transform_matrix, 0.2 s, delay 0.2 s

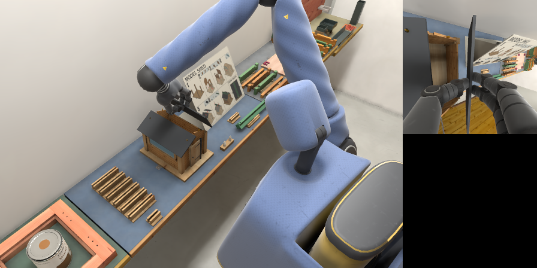R 643 -67 250, 10 -55 -83, 11 -82 56, 0, tips 0 -11 175, 15 10 177, -15 11 177. Base. Camera -148 535 1066, 53 -47 -70, -65 -76 2
matrix: 0.988 0.114 0.102 0.643 0.152 -0.818 -0.555 -0.067 0.020 0.564 -0.826 0.250; gripper: 0.000; thumb: 0.000 -0.011 0.175; index: 0.015 0.010 0.177; middle: -0.015 0.011 0.177
base: 0.000 0.000 0.000

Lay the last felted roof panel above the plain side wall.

matrix: 0.984 0.139 0.107 0.643 0.175 -0.808 -0.562 -0.067 0.008 0.572 -0.820 0.228; thumb: 0.000 0.013 0.161; index: 0.015 -0.009 0.168; middle: -0.015 -0.008 0.168
